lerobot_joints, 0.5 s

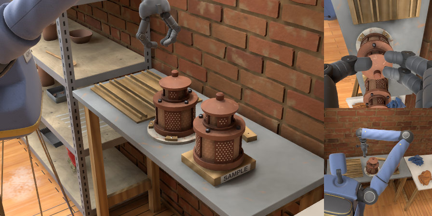R joints 132 24 -107 120 -79 28 169, 617 -61 297, 10 -11 -99, 97 23 7, 18, tips 0 -21 159, 15 19 160, -15 19 160. Torso joints 606. Base. Camera 331 -1576 826, 16 88 -45, 98 -20 -3
{"j1.pos": 132.0, "j2.pos": 23.9, "j3.pos": -107.4, "j4.pos": 120.4, "j5.pos": -79.0, "j6.pos": 27.7, "j7.pos": 169.1, "grip.pos": 12, "thumb_x.pos": 0.0, "thumb_y.pos": -21.3, "thumb_z.pos": 158.7, "index_x.pos": 15.2, "index_y.pos": 19.4, "index_z.pos": 160.0, "middle_x.pos": -15.2, "middle_y.pos": 19.2, "middle_z.pos": 159.7, "t1.pos": 605.5, "forward.pos": 0.0, "left.pos": 0.0, "turn_left.pos": 0.0}

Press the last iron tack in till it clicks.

{"j1.pos": 132.8, "j2.pos": 23.8, "j3.pos": -108.1, "j4.pos": 120.3, "j5.pos": -78.4, "j6.pos": 28.3, "j7.pos": 168.9, "grip.pos": 12, "thumb_x.pos": 0.0, "thumb_y.pos": -21.9, "thumb_z.pos": 159.3, "index_x.pos": 15.2, "index_y.pos": 19.4, "index_z.pos": 159.6, "middle_x.pos": -15.2, "middle_y.pos": 19.7, "middle_z.pos": 159.7, "t1.pos": 605.8, "forward.pos": -0.1, "left.pos": 0.0, "turn_left.pos": 0.0}
